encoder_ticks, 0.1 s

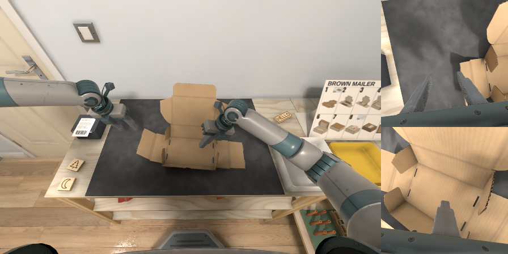R joints 39 30 -54 107 61 -83 50, 542 -63 59, 4 41 -91, 14 -90 -40, 0. L joints 95 51 -121 108 76 -48 57, 609 282 117, 22 -16 -96, -10 -98 14, 64. Torso joints 804. Base. Head -1 52. Camera 132 1 720, 62 -1 -79, -2 -100 0
2494,2395,1438,3263,2745,1107,2613,0,3125,2632,670,3280,2911,1497,2697,64,804,0,0,2048,2035,2636

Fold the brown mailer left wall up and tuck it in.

2588,2400,1382,3299,2779,1027,2433,0,3126,2640,664,3279,2897,1508,2698,64,804,0,0,2048,2035,2636
